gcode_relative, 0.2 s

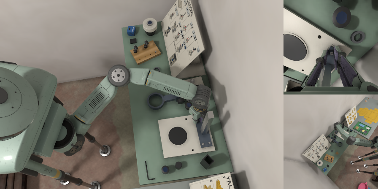R 776 262 50, 3 -9 -100, 64 77 -5, 18. Base. Camera 708 -187 1295, -18 39 -90, 97 21 -10

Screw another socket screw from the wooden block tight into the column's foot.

G91 G1 X1.2 Y-0.3 Z-0.8 A-0.4 B0.8 C12.2 S18.0
